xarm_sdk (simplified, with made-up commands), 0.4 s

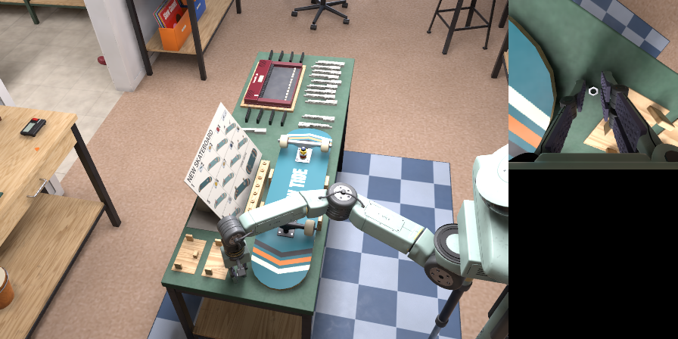R 856 67 18, 0 0 -100, 87 50 0, 22. Base. Camera 530 798 1346, 21 -66 -72, -97 -24 -7
arm.set_servo_cartesian([856.3, 67.2, 18.3, -179.8, 0.2, 120.0])
arm.set_gripper_position(154)
base.move(0.0, 0.0, 0.0)

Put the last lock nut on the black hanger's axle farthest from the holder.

arm.set_servo_cartesian([856.3, 67.3, 18.2, -179.8, 0.2, 120.2])
arm.set_gripper_position(0)
